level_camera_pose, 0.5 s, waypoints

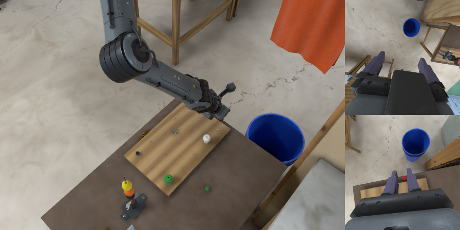R 186 989 669, 39 83 39, 71 0 -70, 26. L 631 448 936, 0 100 0, -68 0 -74, 94. Base. Camera 1040, 0 84 55, 100 0 0
R547747417539583539571500430026 L658612484500600500432500426094 B500500500

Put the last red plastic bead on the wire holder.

R546755417537583540573500432026
